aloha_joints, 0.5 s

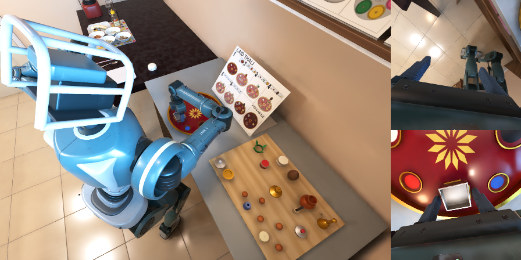R joints 79 9 -95 85 80 -82 109, 442 25 23, 0 1 -100, -53 -85 -1, 72. L joints 110 91 -80 140 -67 109 -128, 247 329 238, 0 0 -100, 0 -100 0, 110. Torso joints 339. Base. Camera -77 -417 848, 48 31 -82, 53 -85 -1
[1.919, 1.597, -1.405, 2.440, -1.170, 1.900, -2.230, 1.00, 1.376, 0.164, -1.650, 1.478, 1.389, -1.438, 1.896, 0.65, 0.339, 0.000, 0.000, 0.000]

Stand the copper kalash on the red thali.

[1.919, 1.596, -1.404, 2.440, -1.170, 1.900, -2.229, 1.00, 1.425, 0.328, -1.603, 1.662, 1.426, -1.499, 1.904, 0.65, 0.339, 0.000, 0.000, 0.000]
